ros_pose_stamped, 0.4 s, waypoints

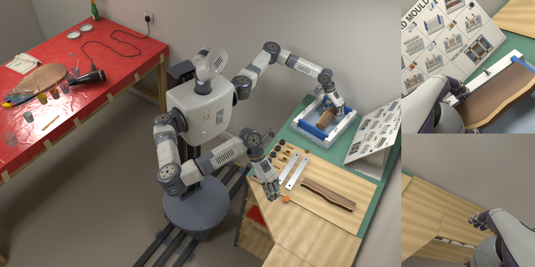R 551 -73 1160, 0 0 -100, 100 0 0, 96, tips 15 -12 123, 21 106 124, 4 106 125, -13 107 122, -28 104 102. L 342 687 941, 0 0 -100, -99 -16 0, 48, tips 15 -14 124, 23 -77 125, 6 -77 125, -10 -42 56, -22 -42 51. Base. Camera 994 -742 2296, -53 41 -74, 61 80 1
right_pose: {position: {x: 0.5512, y: -0.0734, z: 1.1602}, orientation: {x: -0.707, y: -0.707, z: 0.000, w: 0.000}}
right_gripper: {position: 0.0960}
right_thumb: {thumb_x: 0.0150, thumb_y: -0.0120, thumb_z: 0.1231}
right_index: {index_x: 0.0211, index_y: 0.1056, index_z: 0.1242}
right_middle: {middle_x: 0.0039, middle_y: 0.1063, middle_z: 0.1253}
right_ring: {ring_x: -0.0125, ring_y: 0.1067, ring_z: 0.1216}
right_little: {little_x: -0.0281, little_y: 0.1044, little_z: 0.1022}
left_pose: {position: {x: 0.3418, y: 0.6868, z: 0.9408}, orientation: {x: 0.762, y: -0.647, z: 0.002, w: 0.000}}
left_gripper: {position: 0.0484}
left_thumb: {thumb_x: 0.0152, thumb_y: -0.0137, thumb_z: 0.1245}
left_index: {index_x: 0.0233, index_y: -0.0773, index_z: 0.1251}
left_middle: {middle_x: 0.0057, middle_y: -0.0769, middle_z: 0.1253}
left_ring: {ring_x: -0.0104, ring_y: -0.0424, ring_z: 0.0559}
left_little: {little_x: -0.0217, little_y: -0.0415, little_z: 0.0512}
base: {forward: 0.0000, left: 0.0000, turn_left: 0.000}

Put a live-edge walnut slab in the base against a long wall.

right_pose: {position: {x: 0.5511, y: -0.0733, z: 1.1603}, orientation: {x: -0.707, y: -0.707, z: 0.000, w: 0.000}}
left_pose: {position: {x: 0.3426, y: 0.6863, z: 0.9221}, orientation: {x: 0.754, y: -0.657, z: -0.003, w: 0.000}}
left_gripper: {position: 0.0337}
left_thumb: {thumb_x: 0.0159, thumb_y: -0.0356, thumb_z: 0.1212}
left_index: {index_x: 0.0227, index_y: -0.0677, index_z: 0.1239}
left_middle: {middle_x: 0.0055, middle_y: -0.0658, middle_z: 0.1223}
left_ring: {ring_x: -0.0107, ring_y: -0.0427, ring_z: 0.0555}
left_little: {little_x: -0.0213, little_y: -0.0415, little_z: 0.0513}
base: {forward: -0.0001, left: 0.0003, turn_left: 0.000}
